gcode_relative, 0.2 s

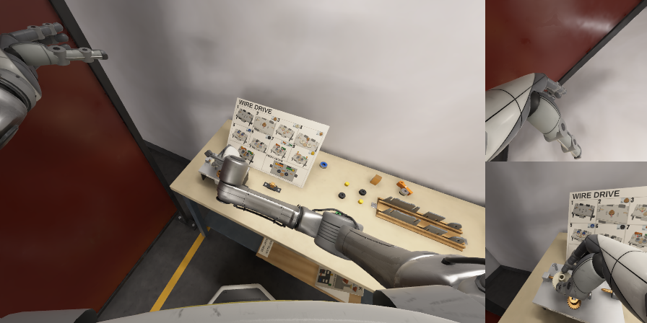R 641 77 154, 31 56 -77, 86 -50 -2, 13, tips 15 28 134, 18 65 136, 7 49 68, -11 46 60. L 552 292 634, 83 -55 -10, -56 -82 -7, 104, tips 9 10 133, 25 -112 135, 6 -113 135, -11 -113 131. Base. Camera 131 0 781, 62 -4 -78, -5 -100 0

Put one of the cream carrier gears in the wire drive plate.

T1 G91 G1 X2.8 Y3.8 Z-7.3 A0.2 B-0.4 C1.7 S0.0
T2 G91 G1 X-0.3 Y-0.3 Z0.2
